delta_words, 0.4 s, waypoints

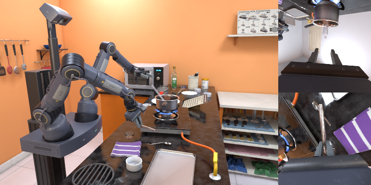R -6 456 1091, 27 91 32, -59 42 -69, 12. L 73 249 1520, 64 16 -75, 76 0 65, 42. Base. Camera 1430, 0 24 97, 100 1 0

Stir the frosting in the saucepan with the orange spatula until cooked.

R right 0 close 12 L left 1 down 65 away 1 tipaway 0 B500500500
